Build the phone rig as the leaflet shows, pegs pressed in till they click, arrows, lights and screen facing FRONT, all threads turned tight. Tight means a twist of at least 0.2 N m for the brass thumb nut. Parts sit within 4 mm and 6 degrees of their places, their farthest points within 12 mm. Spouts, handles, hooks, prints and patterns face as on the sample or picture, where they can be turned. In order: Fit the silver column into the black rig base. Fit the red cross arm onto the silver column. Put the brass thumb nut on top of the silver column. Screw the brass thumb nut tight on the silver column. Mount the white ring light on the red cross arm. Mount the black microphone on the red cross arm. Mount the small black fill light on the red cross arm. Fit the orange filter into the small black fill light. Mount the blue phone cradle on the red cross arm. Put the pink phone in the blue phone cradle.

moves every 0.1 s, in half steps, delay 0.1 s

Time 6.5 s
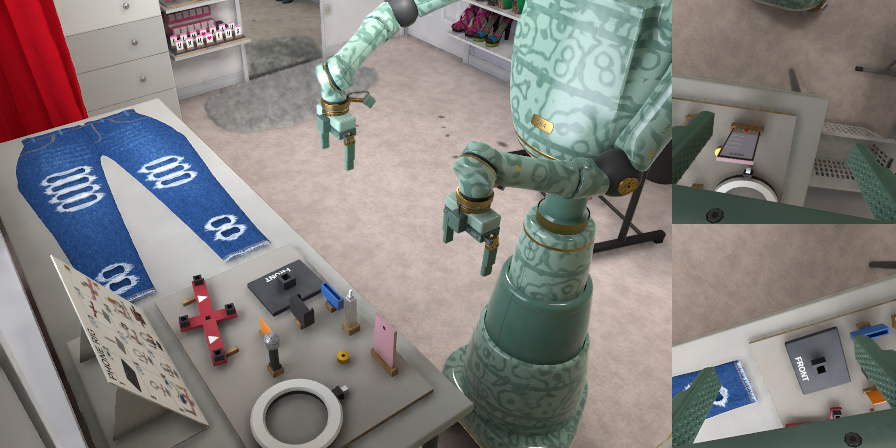C538 R495702580500600501550501413110e537628635 L561705487500600499550500413110e632664500

hold
Le502500479
L500498500e507498449
Le508494425
Le505486417
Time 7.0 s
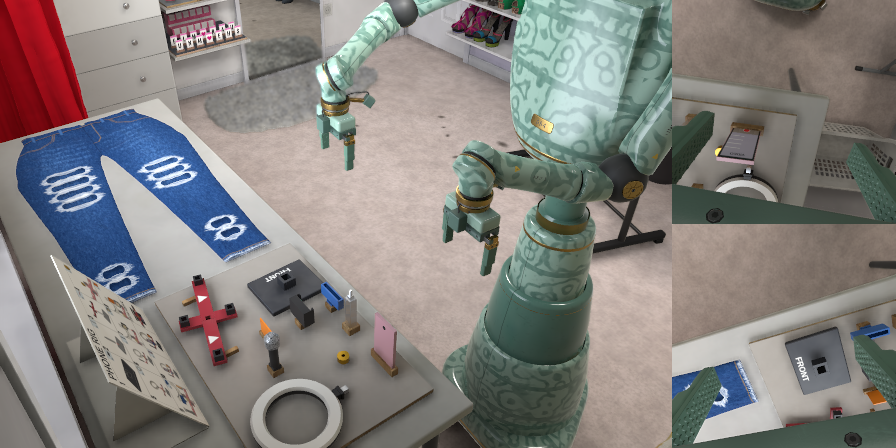C538 R495703580500600500550501413110e537628634 L561705487499600499550499413110e633664490

Le502478416
R502498501 Le497470416
Le492464418
Le488458421
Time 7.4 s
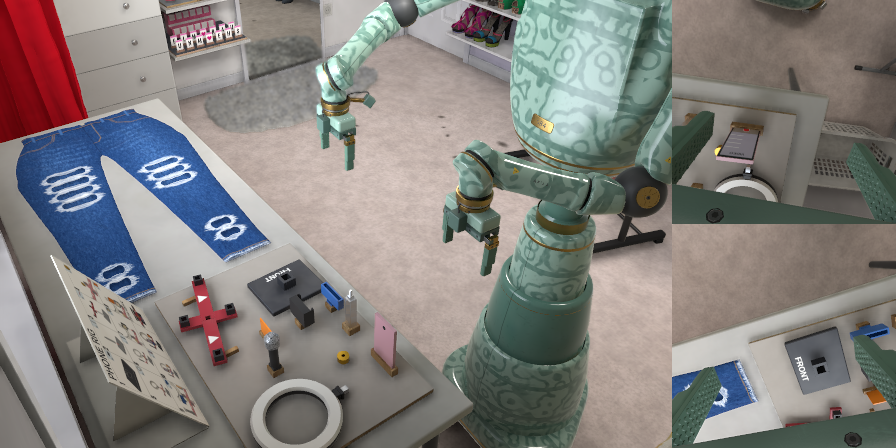C538 R495702580500600500550501413110e537628635 L561705487499600499550499413110e632658473

Le483454427
Le481448433
Le476444440
Le475440448
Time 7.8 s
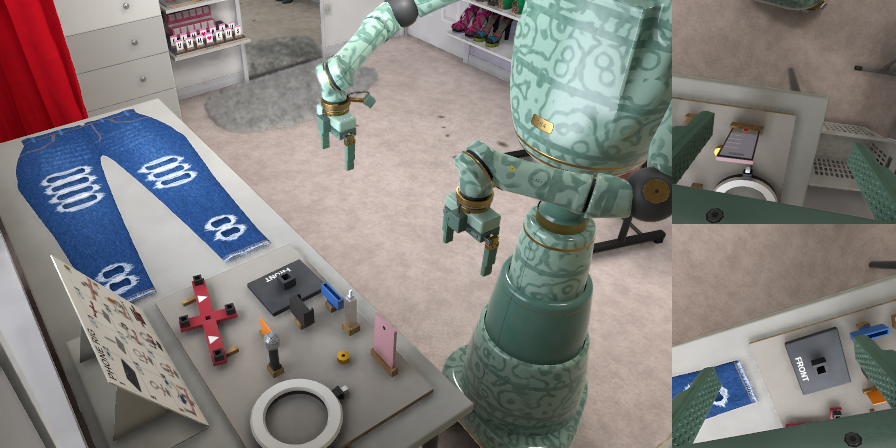C538 R495702580500600500550501413110e537628635 L561705487499600499550499413110e628647459

Le472438455
Le469436460
R503496499 L503496497e471438466
R518470493502502494500 L514472487e493444462
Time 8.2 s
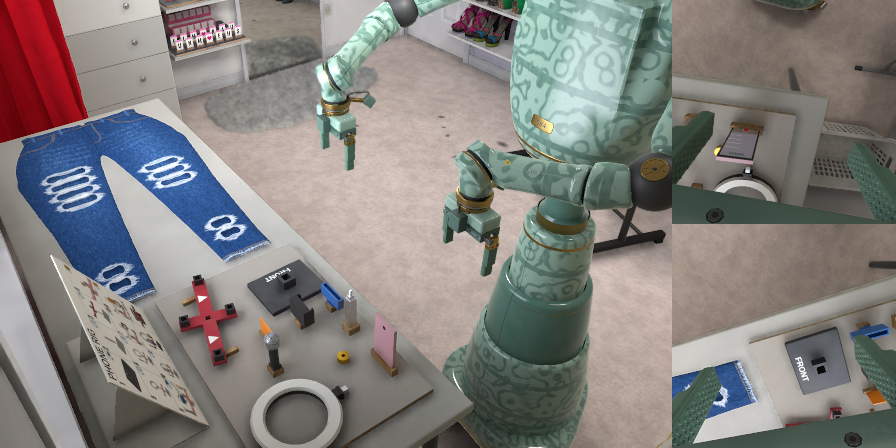C538 R496702580500600500550501413110e537628635 L562705487499600499550500413110e622634450

R538442484507504490500 L529444473
R552420477508506486500 L541424466
R559408473509508484500 L546414459
R559404473509508484500 L546410459
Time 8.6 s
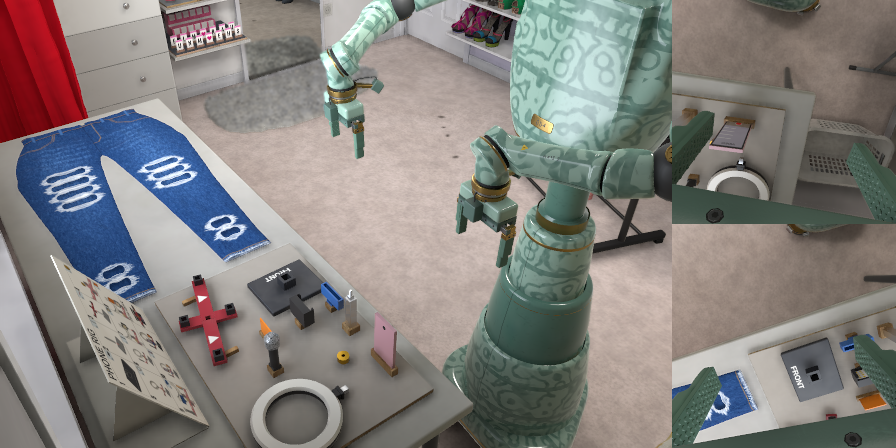C538 R507684574510599506545500411110e534622635 L571688478499600499550500413110e629623439

R559406473508506482500 L543410460
R559408475508506482500 L543412460
R559408475508506482500 L544410458
R552418477507506483500 L547410457501500498500
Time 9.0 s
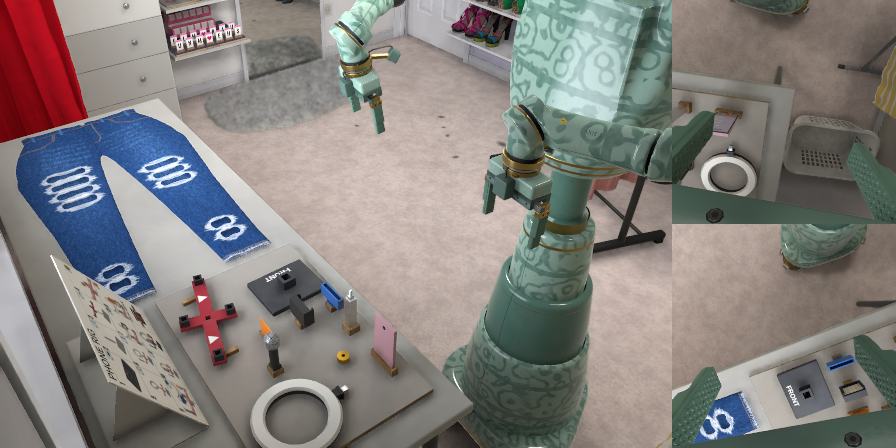C538 R517667569521597509541500409110e530612632 L579672471499600500550500413110e639611430

R541434481506506487500 L547410457
R524462489 L547410457
R510486498502500496500 L544408458
L544410458
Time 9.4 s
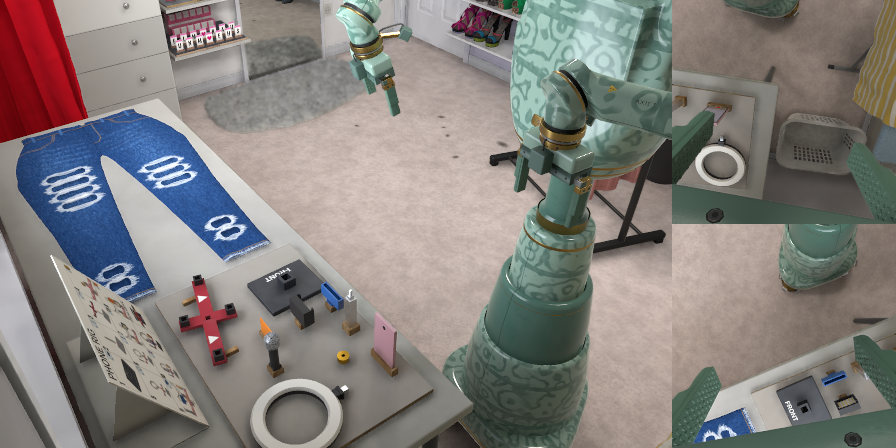C538 R523658566527596511539500408110e528606629 L590651461499600500550501413110e652599425

L546410459
L546410459
L544412458
L537424464
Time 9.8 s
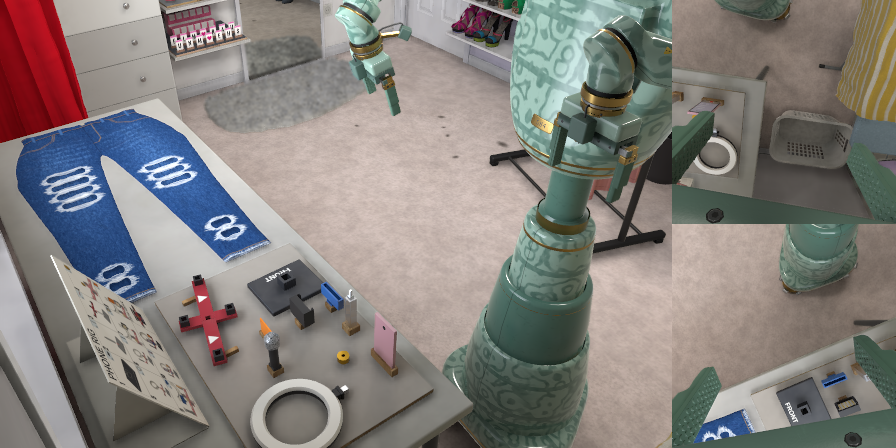C538 R523658566527596511539500408110e528606629 L600632452499600500550501413110e665589425

L530440471
L516466483
L505486493
L501498498
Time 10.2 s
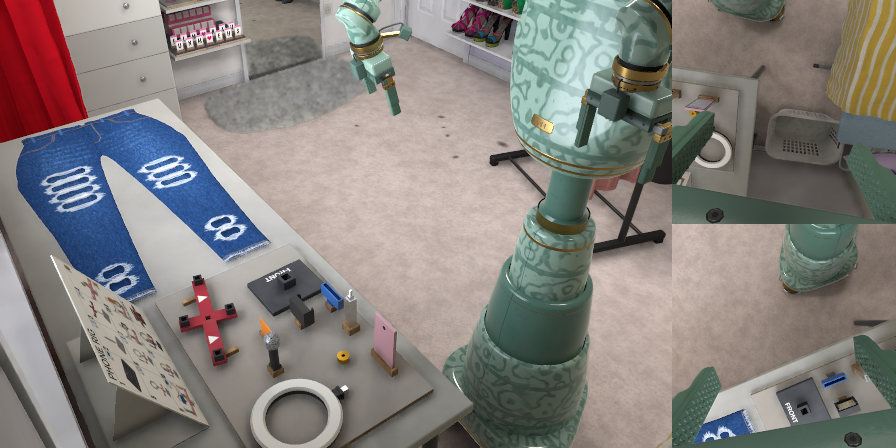C538 R523658566527596511539500408110e528606629 L603626449500600500550500413110e669586425

hold
hold
B502500501
B505500503
